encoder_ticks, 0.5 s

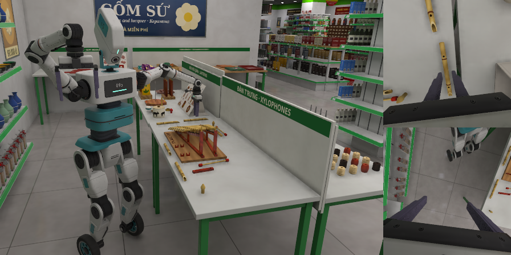R joints -17 138 27 70 -47 106 -145, 420 -429 447, 0 0 -100, 50 87 0, 128. L joints 65 108 -100 55 118 -68 -2, 113 790 53, 1 -1 -100, -84 55 -1, 31. Torso joints 383. Base. Camera 1565 -1138 739, -58 75 -31, 79 62 2
1859,3619,2354,2843,1519,3254,400,128,2784,3273,916,2675,3386,1273,2026,31,383,0,0,2048

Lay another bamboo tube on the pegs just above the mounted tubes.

1859,3619,2354,2843,1518,3254,400,128,2785,3265,890,2684,3392,1305,2040,31,383,0,0,2048
